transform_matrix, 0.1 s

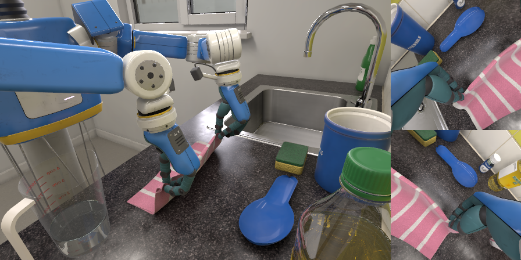R 567 17 74, -46 -6 -89, 88 13 -46, 0, tips 16 43 123, 21 56 125, 4 54 124. L 540 242 74, -47 -7 -88, -87 -13 47, 0, tips 14 -38 125, 21 -50 125, 4 -48 125. Camera 865 -225 384, -59 66 -46, 76 64 -6
right matrix: -0.144 0.879 -0.455 0.567 0.990 0.131 -0.060 0.017 0.007 -0.459 -0.888 0.074; gripper: 0.000; thumb: 0.016 0.043 0.123; index: 0.021 0.056 0.125; middle: 0.004 0.054 0.124
left matrix: 0.145 -0.872 -0.467 0.540 -0.989 -0.127 -0.069 0.242 0.000 0.472 -0.882 0.074; gripper: 0.000; thumb: 0.014 -0.038 0.125; index: 0.021 -0.050 0.125; middle: 0.004 -0.048 0.125

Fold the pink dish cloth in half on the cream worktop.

right matrix: -0.143 0.884 -0.446 0.536 0.990 0.129 -0.062 0.012 0.002 -0.450 -0.893 0.107; thumb: 0.016 0.049 0.121; index: 0.021 0.050 0.123; middle: 0.004 0.053 0.124
left matrix: 0.143 -0.881 -0.451 0.512 -0.990 -0.127 -0.065 0.238 0.000 0.456 -0.890 0.106; thumb: 0.016 -0.053 0.120; index: 0.020 -0.040 0.121; middle: 0.004 -0.045 0.123
